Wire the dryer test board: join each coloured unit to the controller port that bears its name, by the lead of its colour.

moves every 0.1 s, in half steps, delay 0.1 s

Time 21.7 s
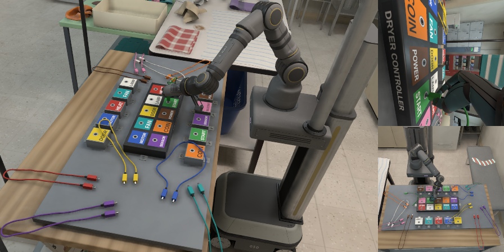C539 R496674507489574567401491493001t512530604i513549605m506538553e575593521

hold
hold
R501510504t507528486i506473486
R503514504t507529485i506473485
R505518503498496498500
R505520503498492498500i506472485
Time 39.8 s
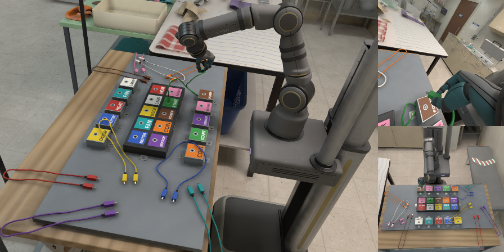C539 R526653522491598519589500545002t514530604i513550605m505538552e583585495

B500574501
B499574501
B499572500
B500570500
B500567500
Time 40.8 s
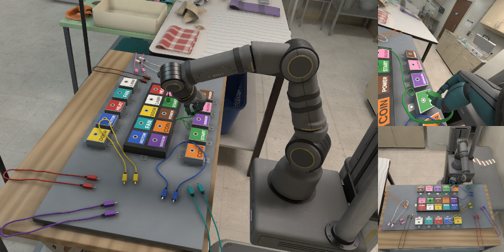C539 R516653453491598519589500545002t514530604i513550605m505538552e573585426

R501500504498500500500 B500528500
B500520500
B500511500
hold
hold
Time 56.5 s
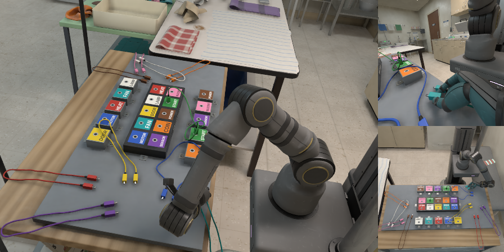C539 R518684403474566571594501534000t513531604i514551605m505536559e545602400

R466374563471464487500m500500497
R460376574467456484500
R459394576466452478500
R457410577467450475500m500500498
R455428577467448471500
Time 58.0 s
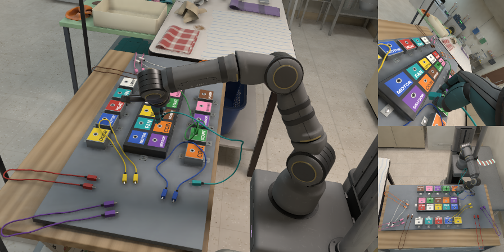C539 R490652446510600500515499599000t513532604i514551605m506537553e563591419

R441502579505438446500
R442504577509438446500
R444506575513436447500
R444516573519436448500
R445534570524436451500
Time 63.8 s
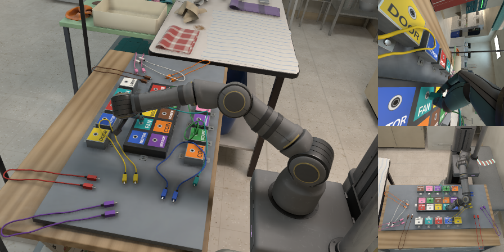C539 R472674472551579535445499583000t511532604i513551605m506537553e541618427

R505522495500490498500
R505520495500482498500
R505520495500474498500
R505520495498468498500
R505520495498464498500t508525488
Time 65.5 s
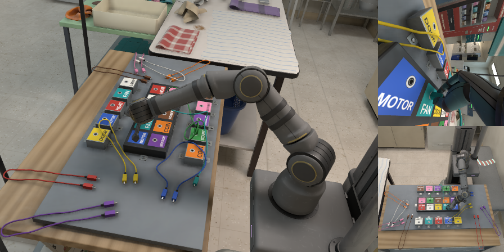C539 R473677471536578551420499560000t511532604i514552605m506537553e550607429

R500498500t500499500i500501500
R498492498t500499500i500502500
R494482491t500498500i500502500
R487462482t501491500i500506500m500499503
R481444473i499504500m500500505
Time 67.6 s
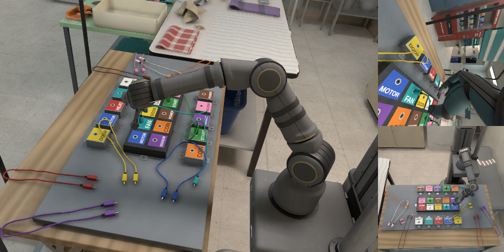C539 R474653457535578552418499557023t513515604i512564605m506537562e556597423

hold
hold
hold
R500500500 B500499500
B501490500
B502476501
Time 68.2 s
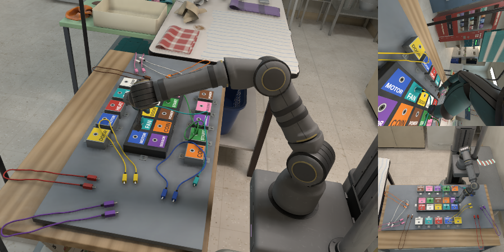C539 R475652456535578552417500556023t513515604i512564605m506537562e558595422

B503463501
B503461501
B502470501
hold
hold
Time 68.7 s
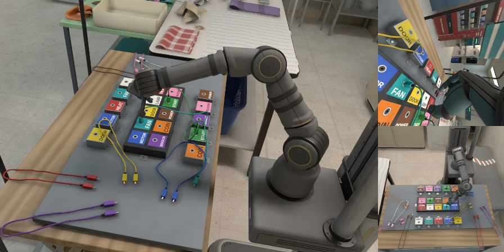C539 R476653472535578552417500556023t513515604i512564605m506537562e559595437

hold
hold
hold
hold
hold
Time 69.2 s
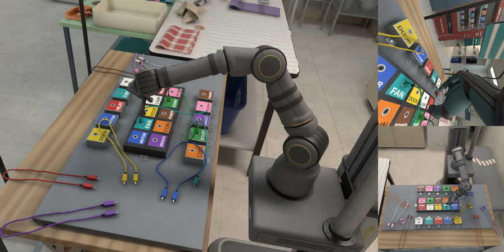C539 R476653471535578552417500556023t513515604i512564605m506537562e559595437

R518498477500498500500
R538496449500494498500
R564496412499490496500
R582496386501486494500
R595500370501484494500
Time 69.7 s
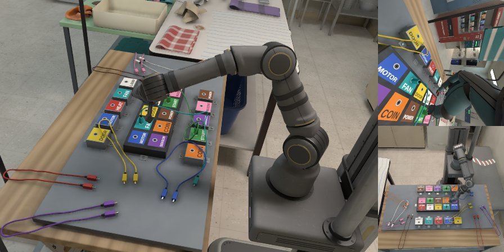C539 R482652462534578553415501553023t513515604i512564605m506537562e563591435

R600500363501484494500
R603504360501484494500
R603510360501484494500
R600528365501486494500
R597548369501486494500
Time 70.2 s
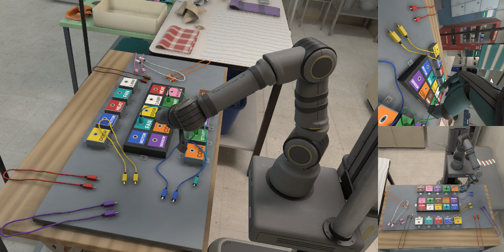C539 R502653435530576558409503542023t513515604i512564605m506537562e579582421

R590574379501486492500
R582592388501486494500
R564602412499488494500
R544600437499492496500
R524586465
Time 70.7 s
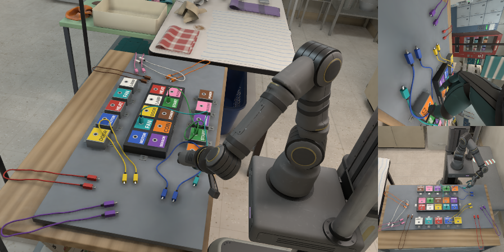C539 R519669412527574562406506533023t513515604i512564605m506537562e580582416

R512568486
R503542495
hold
hold
hold
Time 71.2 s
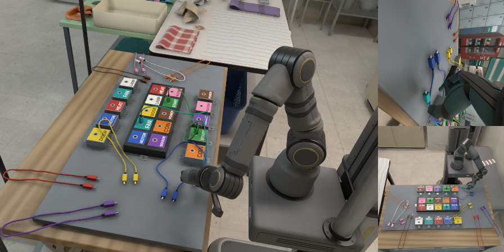C539 R521679409527574562406507532023t513515604i512564605m506537562e568586418

R500500502
hold
R502508510499500504500t500505500i500495500
R504522524498500513500
R506534533497500517500i500495500
R506536533498500514500t500503500i500495500
R504532526498500511500t500503500i500495500
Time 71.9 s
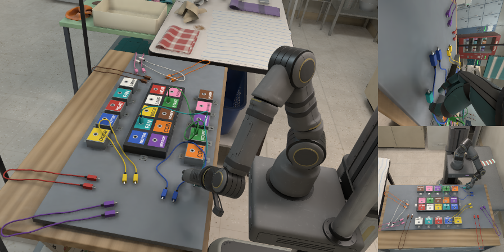C539 R521683412522576561405501532016t513519604i512559605m506537562e568586418

R503524516i500495500
Rt500503500i501495500
Rt500503500i501495500
Rt500503500i501495500
Rt499503500i500495500
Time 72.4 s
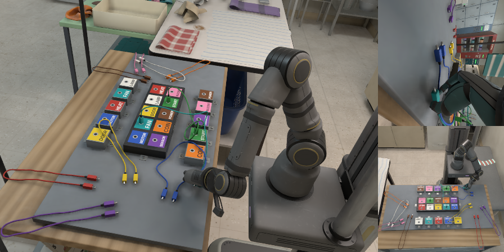C539 R522687415519577561405498532008t513523604i513552605m506537562e566587419

R498500502t499503500i500495500
Rt500504500i501495500
Rt501503500i501496499
Rt501511497i502489495m500500498
R498496500t502518493i503482491m500500497
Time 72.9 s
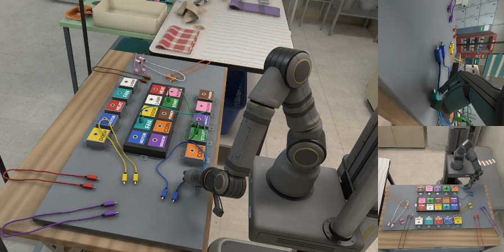C539 R522687415519577561405498532004t513525605i514547606m506537562e566587419

R492476489500496500500t501514495i502487494
R483452474500492500500t501510497i501491497m500500497
R466432445500480500500t501508498i501493497
R449426416500466498500t501506498i501494498m500500497e523490490
R432444388502454498500t501505499i501495498
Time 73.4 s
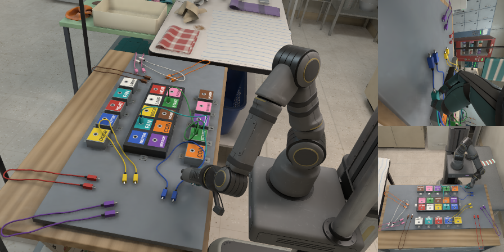C539 R518680410516577562404498526003t513526604i514547605m506537558e570585418

R423468373502446498500m500500497
R418492366502442498500t501504499i501496499
R421510372500442498500i500497499
R438538401500456500500m500500501
R461564438500470500500
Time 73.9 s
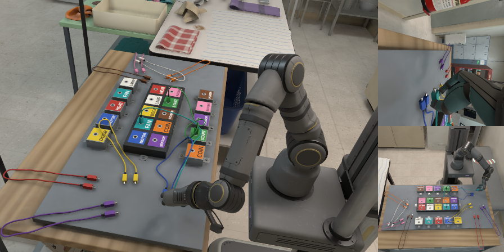C539 R502675385494576565401500490004t513525604i513548605m506537555e562589415

R481572471t500503499
R492562489496492499500
R498538498475498496500m500500501
R499516506452500492500i501497499
R498502513433500487500i500497499e547464571
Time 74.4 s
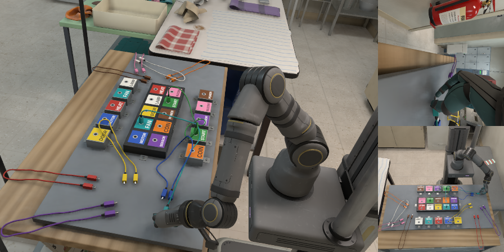C539 R499687379489580559402501480002t513526604i514545604m506537556e552597413

R498496514427500486500i500499500
R498498514424500485500
R498500513424500485500
R498500513422500485500i500499500
R500502512422500485500t500501500e530500566
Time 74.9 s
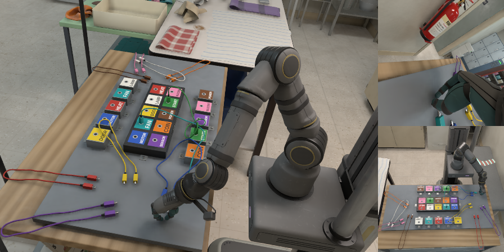C539 R498687379497599513402500481000t513528603i514544604m506537557e562590426

R498504513422500485500e514518583
R498506513422500483500e497544610
R498506514422500483500e489574634
R498508513422500483500i500499500e487598646
R496508511422500485500e490614640
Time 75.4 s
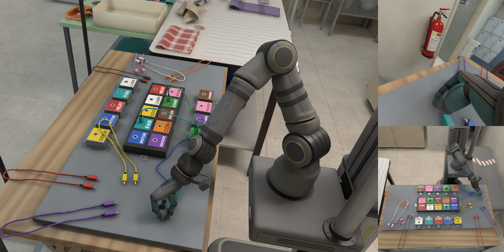C539 R499687380508591460402501481000t512530603i514543604m506537557e565593443

R495510509425500487500e492616617
R495510507431500488500t501499501e493604589
R497510507441500490500e495588562
R499508504454500492500i500499500
R499506504466500494500t499501500
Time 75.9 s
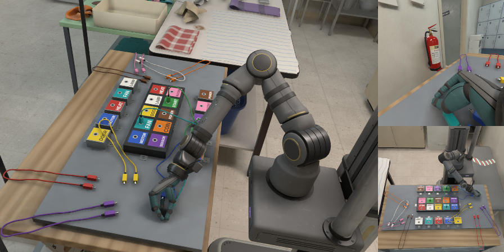C539 R498688380516562423402500480000t514530603i514543604m506537557e564613464

Rt499501500
R498504502489500498500i500499500
R500502500
hold
Rt499502500i500498500
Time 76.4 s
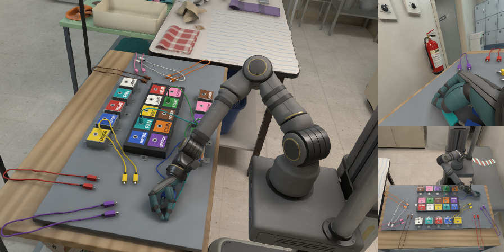C539 R498688381517551416402500480000t514530604i514542605m506537557e563619468

R500500500
hold
R495482505t499499500i500502500m500500501
R488458510498502502500t499492501i499512501m499500503
R481420518497504505500t499486501i498520501m499500505
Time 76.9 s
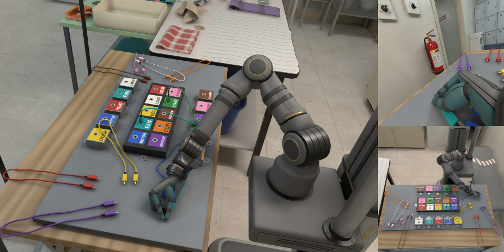C539 R498687381517551416402500480000t513530604i514542605m506537557e563619467

R479390520495506507500t500486500i499520499m500500505
R483368507499504504500i499513499m500500502
R491360485504504499500m500500501
R494380456511506492500t500498500
R495412434514510489500i500501500
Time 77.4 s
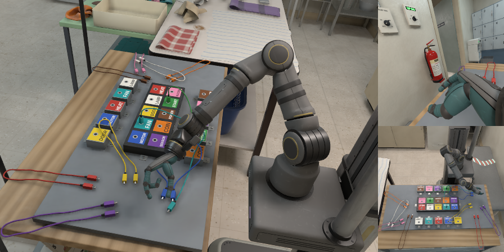C539 R495664382513552415401498483022t513515604i513563605m505537562e571602459

R490450429514512489500
R487476439513514492500
R489490459
hold
R495498493502502500500
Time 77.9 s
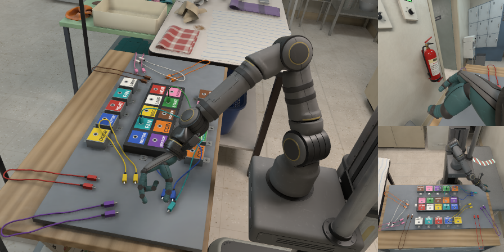C539 R493655370510558420401505491023t513514604i513564605m505537562e575589443

R498500500
hold
hold
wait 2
B500496500
B500486500
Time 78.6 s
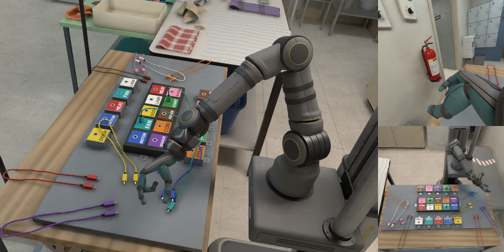C539 R493655370510559420401505491023t513514604i513564605m505537562e574589442

B500473500
B499460500
B499450499
B499442499
B499436499
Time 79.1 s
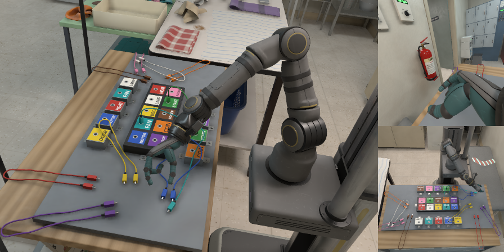C539 R496655388510559420400505492023t513514604i513564605m505537562e577589457

B499433500
B499433500
B499436499
B499442499
B500450499
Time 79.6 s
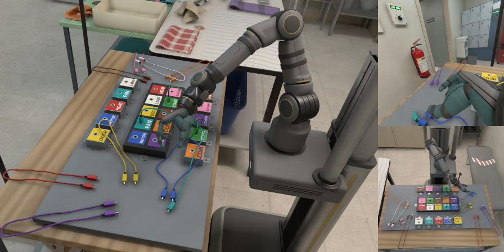C539 R501655422510559420400505492023t513514604i513564605m505537562e582589491

B500460500
B500472500
B500486500
hold
hold
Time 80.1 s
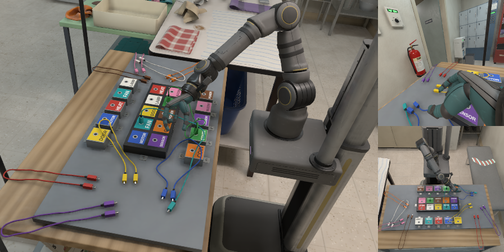C539 R503655438510559420400505492023t513514604i513564605m505537562e585589509

hold
hold
R498500498
R492502477504508499500
R484506452510516498500
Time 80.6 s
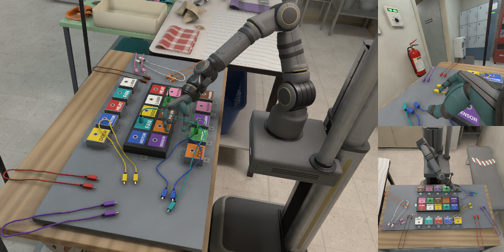C539 R503655437510559420400505492023t513514604i513564605m505537562e585589509

R478506423516528497500
R479504402518534497500
R489498392516540499500
R501494388513542502500
R516498392509546505500
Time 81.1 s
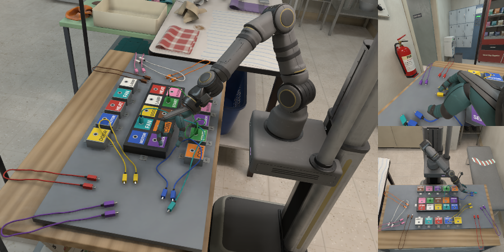C539 R499657420495567426401507513023t513514604i513564605m505537562e579589502

R526512396505550505500
R536544406503548508500
R541576422499542508500
R537594445499528508500e426554426
R529596467499514508500e437556444
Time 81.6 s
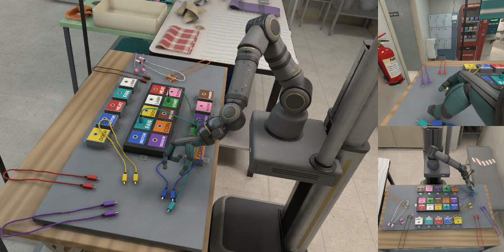C539 R504664401471568433410503543023t513514604i513564605m505537562e566594490

R520580486e453546466
R513560496502500502500e470534479
R508536501
hold
hold
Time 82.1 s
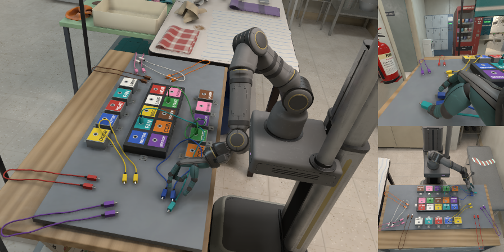C539 R508678398466568435411500546023t513514604i513564605m505537562e556603482

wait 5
R499498504
hold
hold
hold
R493516485t500503500i500498500
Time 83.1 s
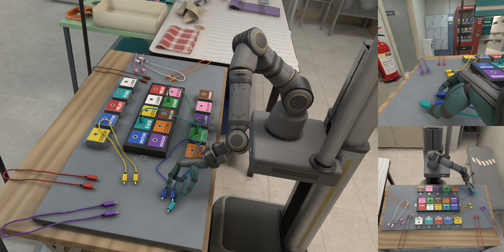C539 R508678398467568435411500546023t513514604i513564605m505537562e556603482

R485534472t500505500i500495500
R482546465500500498500t500505500
R485546470t500504500i500495500
R491534481t500504500i500495500
R497522492t500504500i500495500
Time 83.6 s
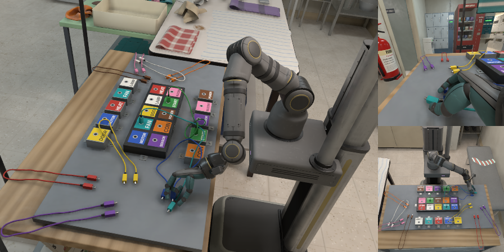C539 R505685393467569435411501546015t513520604i513559605m505537562e552609477

R498510498t500504500i500495500
Rt500504500i500495500
Rt499504500i500495500
Rt499504500i500495500
Rt500505500i501495500
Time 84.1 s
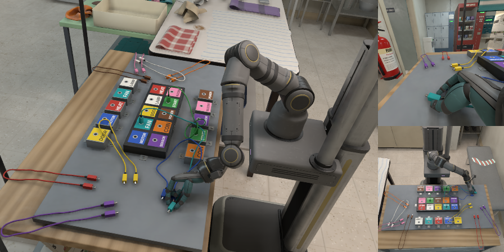C539 R505687392467568435411501546006t513525605i513551605m505537562e551611476

Rt500505500i501495500
Rt500504499i501496499
Rt501512495i502488495m500500498
Rt501516494i502485493m500500497
R503484504t501512496i502489496
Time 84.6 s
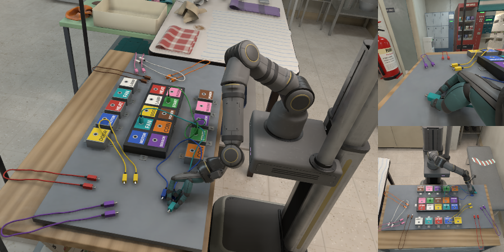C539 R505687392467568435411501546003t513527604i514548605m505537561e551611476

R510456510t501512496m500500497
R523422528504498499500e539440536
R543392551508498497500m500500497e571408557
R559378573513496494500e603390569
R570378585515496491500t501514496i501485494m500500497e636386572
